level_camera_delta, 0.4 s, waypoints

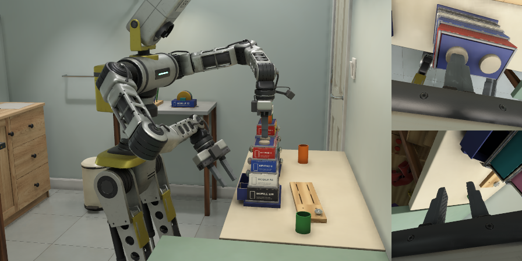R 95 480 1404, 53 79 -30, 77 -31 56, 31. L 228 360 1525, 1 100 -1, -19 -1 -98, 0. Base. Camera 577, 0 22 98, 100 2 0

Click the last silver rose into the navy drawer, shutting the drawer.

R512496456518529512500 L500512502502499501501 B500500500
